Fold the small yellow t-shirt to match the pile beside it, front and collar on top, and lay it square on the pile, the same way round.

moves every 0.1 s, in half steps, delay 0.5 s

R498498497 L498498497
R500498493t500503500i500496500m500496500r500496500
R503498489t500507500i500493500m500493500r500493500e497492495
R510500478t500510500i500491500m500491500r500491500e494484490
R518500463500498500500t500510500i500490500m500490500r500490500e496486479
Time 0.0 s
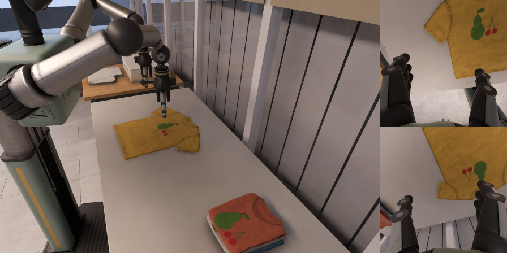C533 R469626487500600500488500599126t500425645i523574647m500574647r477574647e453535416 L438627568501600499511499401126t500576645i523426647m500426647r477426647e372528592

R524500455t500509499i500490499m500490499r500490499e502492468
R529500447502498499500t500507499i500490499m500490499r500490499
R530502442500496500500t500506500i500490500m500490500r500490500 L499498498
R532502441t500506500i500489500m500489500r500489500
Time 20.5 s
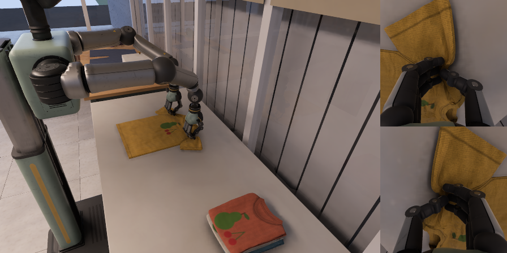C533 R504682510498600498410497456000t500500636i523508642m500514644r477508642e472572454 L475682569498600500590502544000t500502637i523492642m500486644r477491643e413571583

Rt500492503i500505502m500503502r500505502 L497506499t500507502i500495501m500497501r500495502
R499506498t500489503i500508502m500506502r500507502 Lt500509503i500493502m500495502r500493502
Rt500488502i500508501r500508501 L497504499t500510503i500492502m500494502r500492502
R496504498t500488502i500508501m500507501r500508501 Lt500510502i500493502m500494502r500492502
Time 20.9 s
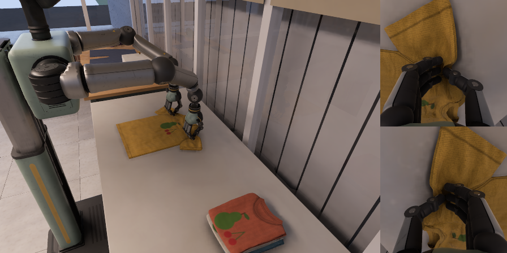C533 R504681510498600498410497456003t500492642i523510645m500513645r477511644e472572454 L475682569498600500590502544004t500509642i523489645m500487645r477489644e413571583

Rt500489503i500507501m500506501r500507502 Lt500509502i500494501m500494501r500493502
Rt500490502m500506501r500506502 Lt500509502i500495501m500495501
Rt500491502i500504501m500506501 Li500495501m500495501
Rt500497501i500501500m500502500r500502500 Lt500500501i500501500m500501500r500499500
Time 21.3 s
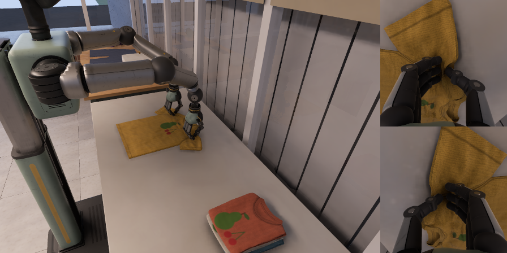C533 R504681510498600498410498456009t500488643i523514646m500514646r477514645e472572454 L476681569498600500590502544010t500514643i523486645m500486645r477486645e413571583

Rt500509498i500496499m500495499r500497499 L497504499t500490497i500506499m500506499r500505499
Rt500520492i500490497m500489497r500490497 Lt500480492i500511497m500511497r500510497
Rt500529485i500484494m500484494r500485494 Lt500476488i500513495m500514495r500513495
Rt500526486i500485495m500485495r500485495 L497504499t500479490i500512496m500513496r500512496
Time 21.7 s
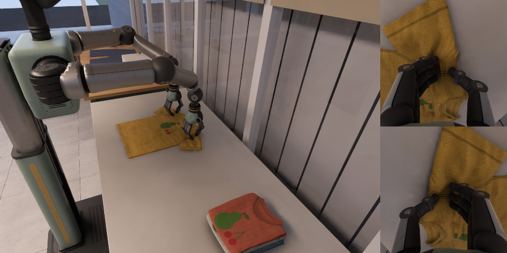C533 R504681510498600498410498456021t500480644i523520646m500519646r477519646e472572454 L476681569498600500590502544021t500520644i523481646m500481646r477481646e413571583

Rt500515493r500491498 Lt500490496i500507499m500508498r500506499
R499502498t500508497i500498501m500489498r500498501 Lt500496500i500501501m500507499r500501501
Rt500503500i500502502m500491498r500503502 Lt500500501i500497502m500506499r500498502
R496504498t500499502i500504503m500493499r500505503 L496504498t500502502i500496502m500505500r500497502
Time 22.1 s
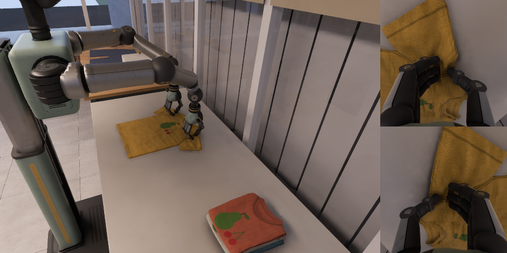C533 R504681510498600498410497456005t500490641i523514644m500513644r477513644e472572454 L475681569498600500590502544004t500508640i523488645m500487645r477488644e413571583

Rt500497503i500505503m500494500r500505503 L496506498t500503503i500496502m500504500r500497502
Rt500496503m500495500r500504502 Lt500503502m500503500
Rt500494503i500504502m500498500r500504502 Lt500505502i500496501m500500501r500496501
Rt500491504i500504502m500500501r500504502 Lt500508503i500496502r500496502
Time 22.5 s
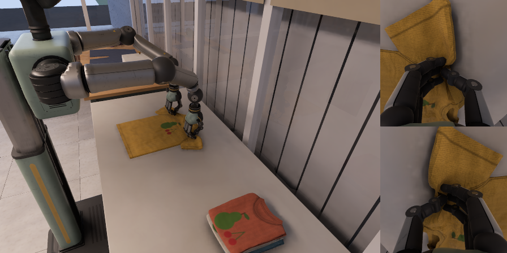C533 R504681510498600498410497456000t500498638i523504642m500514645r477503642e472572454 L476681569498600500590502544000t500504640i523495643m500487645r477494643e413571583

Rt500491504r500504502 Lt500508503i500496502r500496502
Rt500495502m500502501 L497504499t500503503i500500502m500501501r500499502
R499506498t500507497i500497499m500497499r500498499 Lt500494498i500503499m500503499r500502499
R499504498t500516492i500492497m500492497r500493497 Lt500483492i500509496m500509496r500508497
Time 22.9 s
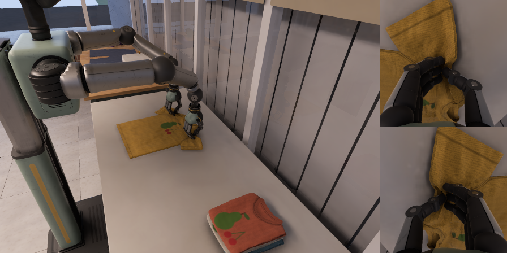C533 R504681510498600498410497456000t500494641i523509645m500512646r477508645e472572454 L475681569498600500590502544000t500507642i523492645m500489646r477492645e413571583

Rt500521488i500489495m500488495r500489495 Lt500478488i500512495m500513495r500511495
Rt500523486i500488495m500486494r500488495 Lt500476485i500512495m500516494r500512495
R498504497t500523485i500490495m500484493r500491496 Lt500475484i500509496m500518493r500510496
Ri500493497m500482493
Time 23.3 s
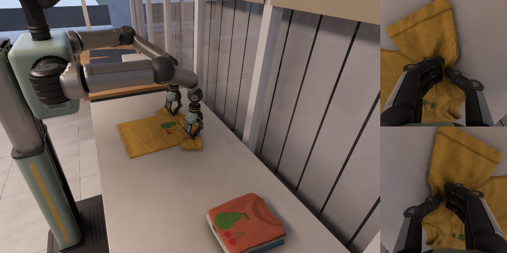C533 R504681510498600498410497456006t500489644i523510646m500512646r477510646e472572454 L475681569498600500590502544003t500510644i523490646m500489646r477490646e413571583

Rt500521486r500496499 Lm500520493
Rm500480493 Lt500475484r500505498
Li500501500
Lt500475483
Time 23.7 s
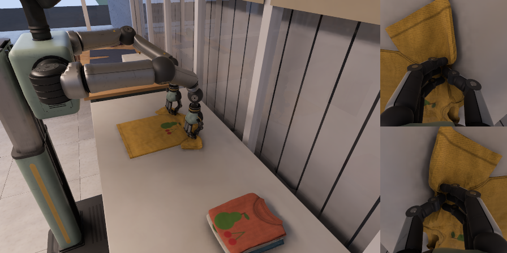C533 R504681510498600498410497456000t500497640i523498641m500513646r477498641e472572454 L476681569498600500590502544000t500505642i523503640m500488646r477501642e413571583

Ri500498499m500479492r500497498 Li500501500m500521492r500505497
Li500502500
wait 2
Lt500475483m500522492
Lr500505498
hold
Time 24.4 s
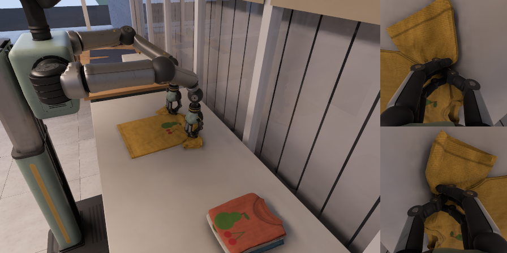C533 R504681510498600498410497456000t500499640i523495640m500514646r477496640e472572454 L475681569498600500590502544000t500504642i523507640m500487646r477503641e413571583

hold
R496500498 L494500499
R495492496501500497500 L494492499501500497500
R495478496503500493500t500519487 L494478499503500493500
R492464495505500492500i500498500m500477491r500497499 L493464497505500492500t500474482
R490452495506500491500t500515490 L491452494504500491500
R491448494505500490500i500498499m500476490 L490448495505500490500
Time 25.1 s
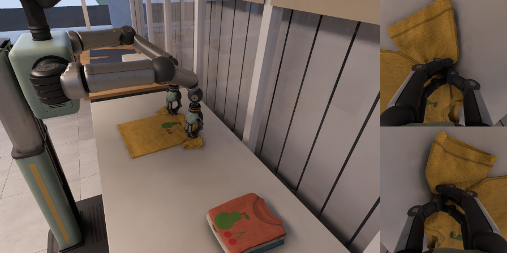C533 R504681510498600498410497456000t500499640i523495640m500514646r477496640e472572454 L475681569498600500590502544000t500504642i523507640m500487646r477504641e413571583

R492448495505500490500t500515490i500498499m500475490r500496498 L491448496505500490500r500504498
R492448495505500490500i500498499 L492448495504500488500
R492448495505500490500r500495498 L492448495504500488500
R492448495505500490500m500474489 L492448495505498490500r500504498
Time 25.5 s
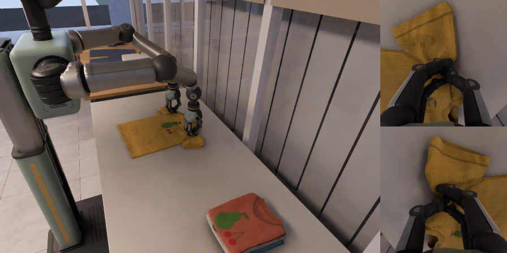C533 R503676510502600501410502456000t500505637i523494640m500516648r477496641e474566448 L475676569502600502590497544000t500504643i523508640m500487646r477504641e409565587

R492448495505500490500t500515489i500499500 L492448495505498490500
R492448495505500490500 L492448495505500490500
R492448495505500490500i500499500 L492450495505500490500e483468506
R492448495505500490500r500496498 L492448495505500490500
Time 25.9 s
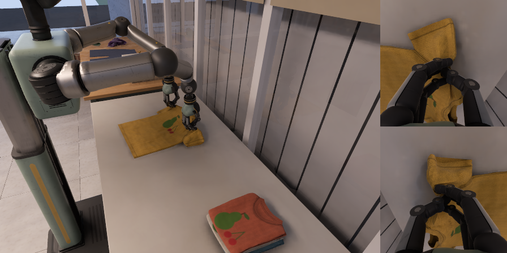C533 R502663509512599506411513456000t500505638i523492639m500516648r477495641e475558440 L473663568512599506589486543000t500504643i523508640m500487646r477505641e403558592

R491448496505502490500i500499500m500473489e493466481 L492448495505500490500
R492448495507500489500t500515489 L492448495505500490500m500523492
R492452495505500490500i500499500 L491452496504500491500
R492460495504500491500t500516489 L492460495504500491500
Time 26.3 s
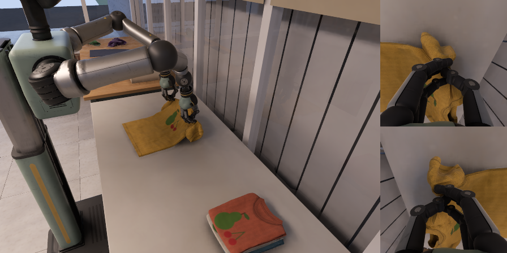C533 R501652508520598510413522457000t500505638i523492639m500516648r477494641e475551434 L472652568520597510587478543000t500504643i523508640m500487646r477505641e398551595

R493472497503500493500 L496472498t500481487i500502499m500525489r500504498
R497482499 L497482499502500496500
R499492498i500499500m500472488r500496498
Lm500526489
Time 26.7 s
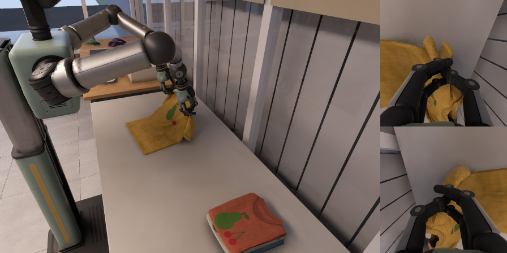C533 R499642508527595514414530458000t500506637i523491639m500516649r477493640e473545429 L471642567527595513586470542000t500502642i523508640m500486647r477505641e394545597

Rt500516488 Li500501500r500504498
Rm500471488r500496498 Lt500482487
Li500501500m500527488
Ri500499500 Li500501500
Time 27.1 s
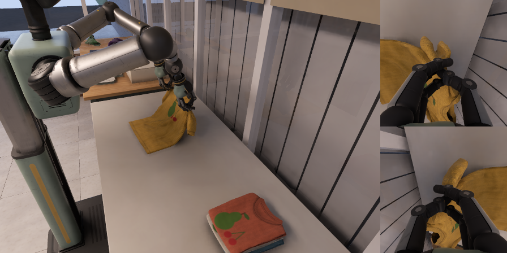C533 R499637508530594515415534459000t500506638i523490639m500517649r477493640e473542428 L470637567531594515584466541000t500495639i523509639m500486648r477507640e392544597

Rt500517488r500496498
Li500501500r500504498
Ri500499499m500470487 Lt500481486m500528488
Rt500517487m500469487r500495498
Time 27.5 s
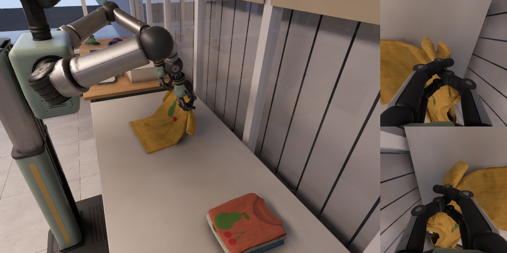C533 R499637507530594515415534459000t500506638i523490639m500517649r477492640e473542428 L470637567531594515584466541000t500495639i523510639m500486649r477508640e392544597

Rt500518487i500498500 Lt500481485i500501499r500505498
Ri500499500 Lt500480485i500502500m500529487
Ri500499500m500468487r500495497
Rt500519485i500498499m500467486r500494497 Lt500480484m500530487r500505497
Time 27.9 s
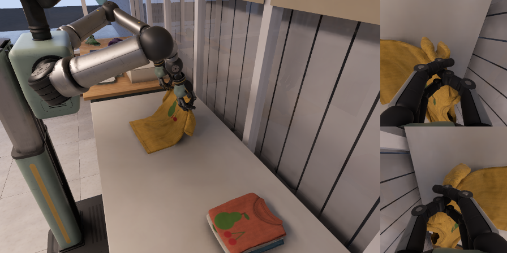C533 R499637507530594515415534459000t500507639i523489639m500517649r477492640e473542428 L470637567531594515584466541000t500495640i523511639m500486649r477508640e392544597

Lt500479483i500502499m500531486r500506497
Rm500466486
Lt500478483m500532486
Rt500520485m500465485
Ri500499500 Lt500480484i500501500
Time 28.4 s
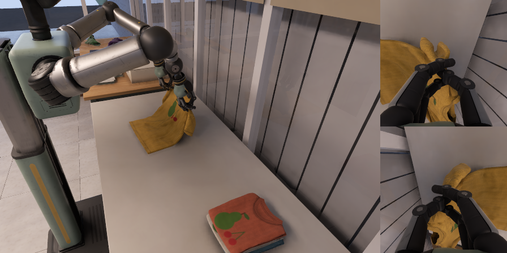C533 R499637507530594515415534459000t500507640i523487639m500518650r477491641e473542428 L470637567531594515584466541000t500494641i523512639m500485650r477508641e392544597

Lt500481485r500501500
Lm500534484
Lt500514505i500482508m500513495r500482508
hold
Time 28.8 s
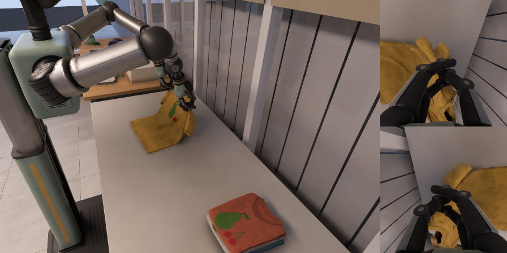C533 R499637507530594515415534459000t500507640i523486638m500519651r477486638e473542428 L470637567531594515584466541000t500492640i523514638m500484651r477514638e392544597

hold
Lt500480486i500509495m500525488r500509495
Lt500482489i500510495m500520490r500510495
Lt500525504i500496502m500506497r500496502
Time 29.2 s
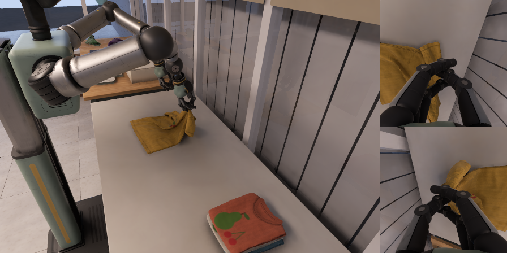C533 R499637507530594515415534459000t500507641i523485638m500519651r477485638e473542428 L470637567531594515584466541000t500492640i523514639m500483651r477514638e392544597

Lt500541503m500507497
Lt500537503
Lt500512498i500501499m500508497r500501499
Rt500519484 Lt500486493i500510495m500513494r500510495
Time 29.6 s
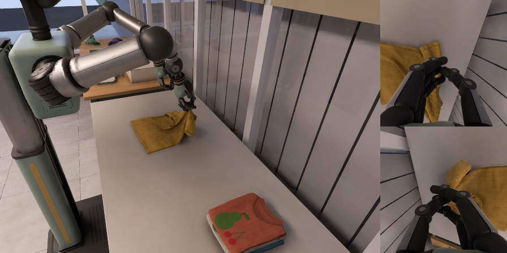C533 R499637507530594515415534459000t500507641i523485638m500519651r477485638e473542428 L470637567531594515584466541000t500497642i523504643m500488650r477504643e392544597

Lt500503500i500498501m500499500r500498501
Lt500502501m500495502
Lt500502503m500494503
hold
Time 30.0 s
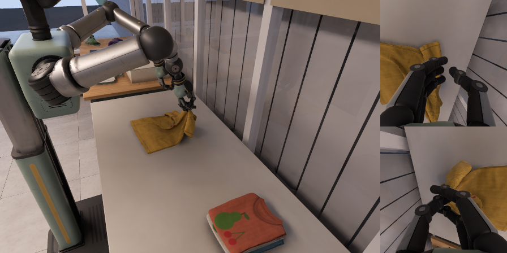C533 R499637507530594515415534459000t500508641i523485638m500519651r477485638e473542428 L470637567531594515584466541017t500529645i523498646m500494647r477498646e392544597

Lt500497501
Lt500496500
Lt500495500
Lt500495500
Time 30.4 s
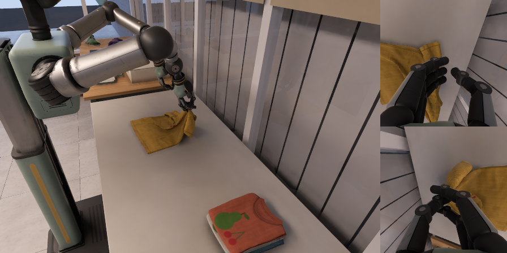C533 R499637507530594515415534459000t500507641i523485638m500519651r477485638e473542428 L470637567531594515584466541012t500526644i523498646m500497646r477498646e392544597

Lt500495500
Lt500495500
Lt500495500
Lt500495500
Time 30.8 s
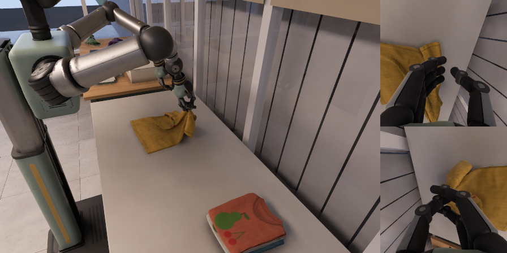C533 R499637507530594515415534459000t500508641i523485638m500519651r477485638e473542428 L470637567531594515584466541008t500522645i523496647m500496647r477496646e392544597

Lt500495500
Lt500495500
Lt500495500
Lt500495500
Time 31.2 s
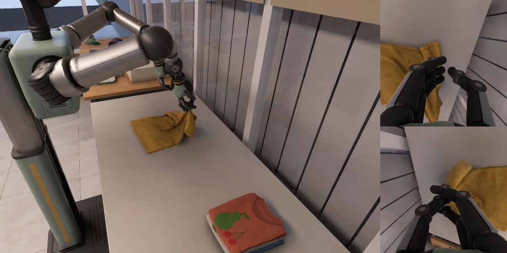C533 R499637507530594515415534459000t500508641i523485638m500520652r477485638e473542428 L470637567531594515584466541003t500516645i523496647m500496647r477496646e392544597

Lt500495500
Lt500493497i500503498m500505498r500503498
Lt500492496i500504498r500504498
Lt500497499i500501500m500503499r500501500
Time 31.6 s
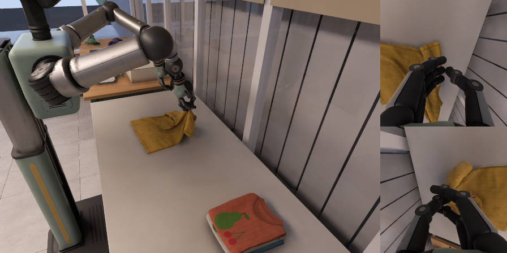C533 R499637507530594515415534459000t500507641i523485638m500519651r477485638e473542428 L470637567531594515584466541000t500511645i523496647m500495647r477496646e392544597

Lt500498499
hold
Lt500498499
hold
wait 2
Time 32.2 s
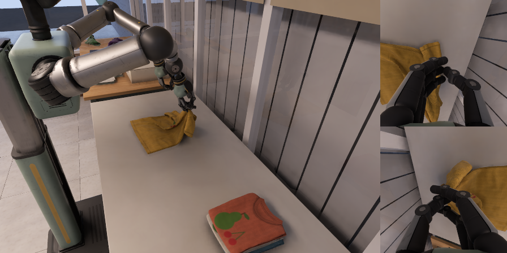C533 R499637507530594515415534459000t500508641i523485638m500520652r477485638e473542428 L470637567531594515584466541000t500508645i523498646m500494647r477498646e392544597

hold
hold
hold
hold
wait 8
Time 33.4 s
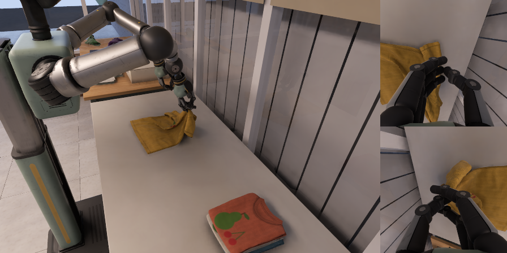C533 R499637507530594515415534459000t500508640i523485638m500520652r477485638e473542428 L470637567531594515584466541000t500508645i523498646m500494647r477498646e392544597

hold
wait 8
R501498494 Lt500498499i500499500r500499500
R508500490 L499500498499500503500t500507500i500490501m500494500r500490501
R516502483498500501500 L502500496t500524501i500476502m500478501r500476502
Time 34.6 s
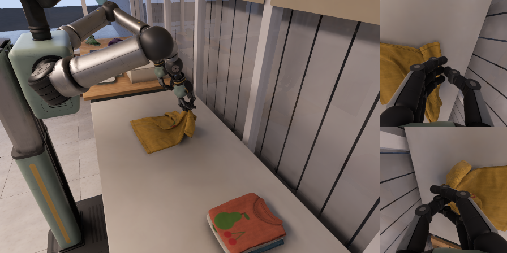C533 R499637507530594515415534459000t500508641i523485638m500520652r477485638e473542428 L470637567531594515584466541000t500508645i523498646m500494647r477498646e392544597

R523504476498500504500 L504502495499500503500t500533501i500464501m500465500r500464501
R532506468499500506500 L503504493498500504500t500530500i500473500m500471499r500473500
R536508464497502507500 L506506494497500507500t500519499i500480498m500482498r500480498
R538512463496502505500 L507506493497502507500r500490499
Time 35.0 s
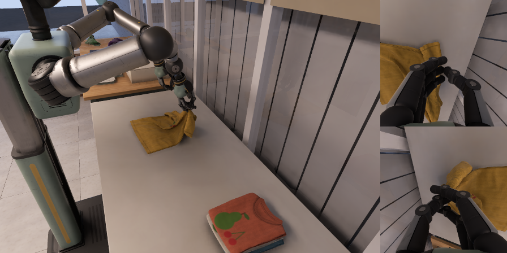C533 R500637507530594515415534459000t500507641i523485638m500519652r477485638e473543427 L470637567530594515585467541000t500509645i523496646m500493647r477496646e392544597

R537514465497500507500 L507506493497502507500
R534516472497500507500e503510501 L507506493495500508500m500498500
R529518478495500508500 L509506495495500508500
R519518486494500506500 L507506496497502507500
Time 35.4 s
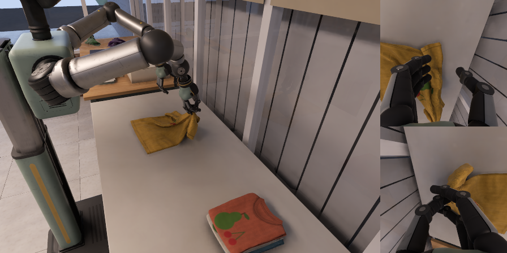C533 R507639501527595513414530459000t500508641i523485638m500520652r477485638e473544423 L472638566527595513586470542062t500541646i523462647m500461647r477462647e394544596

R511522491496500505500 L507506496497502507500
R505524497497502507500 L506508494497500507500
R504526500497502507500 L507508493497500507500
R503530501497502507500 L507506493498502508500
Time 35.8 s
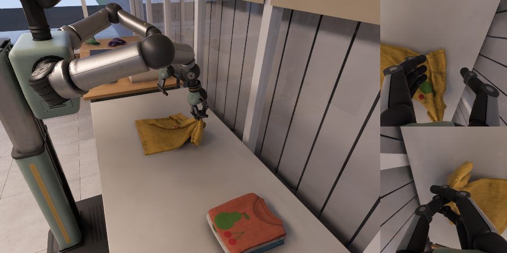C533 R514643494521597510412524458000t500507641i523485638m500520652r477485638e474546422 L474640564521597510588476542069t500545645i523457646m500457647r477457647e398545593

R502534503497502507500 L509506495498502508500
R500538504497500507500 L509506495495500508500
R500540507497500507500 L506506494495500508500
R499542510497502507500 L506506494497502507500
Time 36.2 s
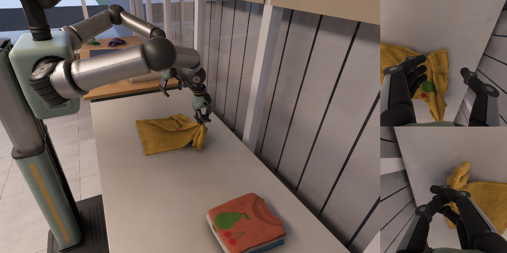C533 R517649493516598507411517458000t500508641i523485638m500520652r477485638e475550425 L476642563516599507589483542070t500545645i523457646m500457647r477457647e401547591

R498546513497502507500m500463484 L507506493497502507500
R498550515497502507500 L509506495497500507500
R498552520496500509500 L509508495497500507500
R497552523497500507500 L506508494497502507500
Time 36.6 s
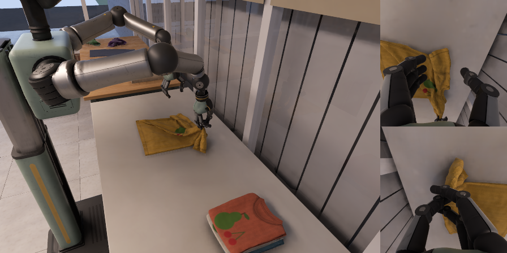C533 R517657494511599505410512458000t500509640i523485638m500520652r477485638e476555431 L478644562510599505590489541070t500545645i523457646m500457647r477457647e405548587

R497550525497502507500 L506506494497502507500
R496542524 L504504495499500506500
R495530519499500503500 L503502498498500504500
R494520513 L501500497
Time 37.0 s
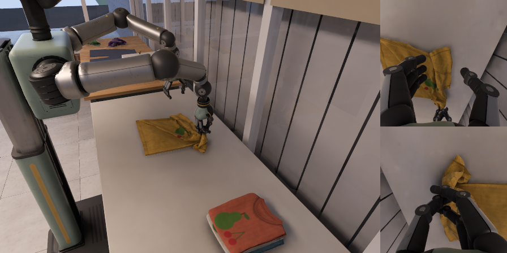C533 R517668498505600502409505459000t500508640i523485638m500520652r477485638e476564440 L480646561505600502591495541070t500545645i523457646m500457647r477457647e409550583

R495514508498500501500 L499500498
L499500498500500500500
R497506502
hold
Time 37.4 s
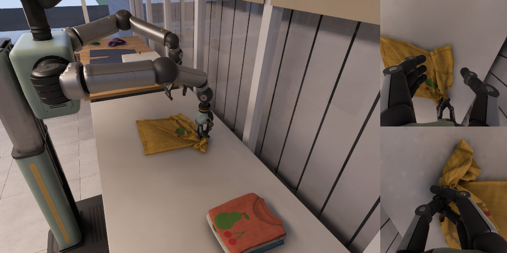C533 R517678503501600500409501460000t500508640i523485638m500520652r477485638e474572450 L481647560500600500591500540070t500545645i523457646m500457647r477457647e412551580

hold
hold
hold
R497502499502500499500t500516488i500503502m500467486r500502502
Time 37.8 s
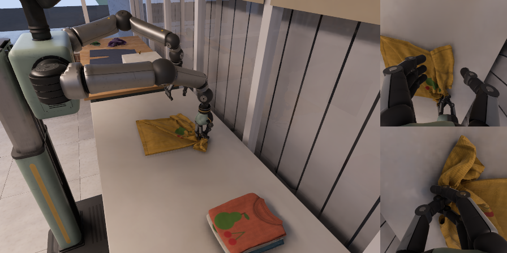C533 R517679504500600499408500460000t500509640i523485638m500520652r477485638e473574453 L481648560500600500592500540070t500545645i523457646m500457647r477457647e413552579

R497498499t500506496i500508505m500472490r500507505
R497494499502502499500t500492502i500517507m500483493r500517507
R496492498t500488505i500515507m500483495r500515507
R496488498502500499500t500484504i500513504m500485494r500514504
R499486498t500481503i500512502m500489493r500512502
Rt500481499i500515501m500494493r500512501
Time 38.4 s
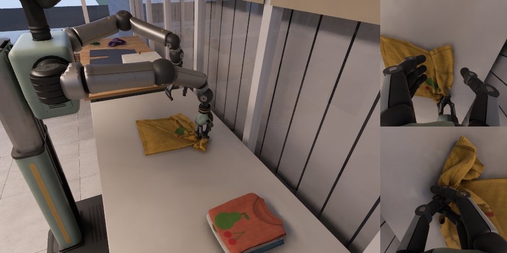C533 R517679505500600500409500460000t500508640i523486639m500520652r477486639e473573452 L482648560500600500592500540070t500545645i523457646m500457647r477457647e413552579

Rt500482497i500515501m500502496r500512501
R496498498t500488498i500514500m500510498r500513500
Rt500492501i500515500m500515499r500513500
Rt500493502i500517500m500518500r500512500
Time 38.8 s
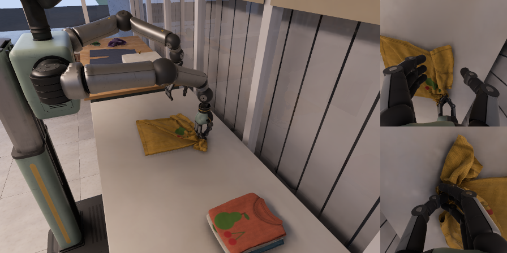C533 R517677505500600500408500460000t500495645i523502646m500512649r477503646e474572451 L482648560500600500592500540070t500545645i523457646m500457647r477457647e413552579

Rt500492501i500514500m500516502r500512500
Rt500490501i500509500m500512503r500512500 Lt500499500i500502500m500501500r500501500
R496494498t500489500i500507500m500510502r500512500 L494500499t500495500i500505500m500505500r500505500
R492488495t500491500i500505500m500507501 L491502496t500498500i500501500m500501500r500501500
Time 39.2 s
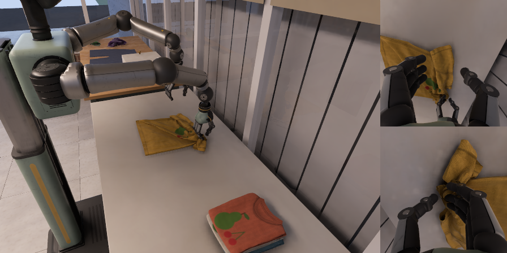C533 R517676505500600501408500460020t500477643i523518646m500514644r477517646e474572451 L482648560500600500592500540070t500545645i523457646m500457647r477457647e413552579

R487476494 L484504493t500487498i500507499m500507499r500507499
R481464493 L479506492t500498500i500502500m500502500r500502500
R477452489 L470512490500502500500t500491499i500505500m500505500r500505500
R470446486 L464516487t500503500i500499500m500499500r500499500e491502512
